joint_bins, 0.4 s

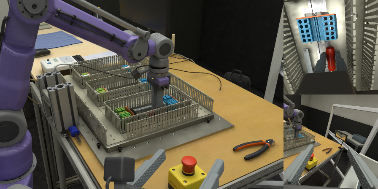R joints 14 11 107 88 91 72, 486 -63 297, 23 97 -7, 96 -22 17, 80. L joints 43 14 115 4 84 1, 312 501 48, -2 2 -100, 70 -72 -3, 20. Torso joints 284. Camera 520 -428 593, -24 86 -45, 96 27 0

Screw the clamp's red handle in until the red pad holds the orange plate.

128 128 128 128 128 128 255 171 145 146 218 153 84 46 128
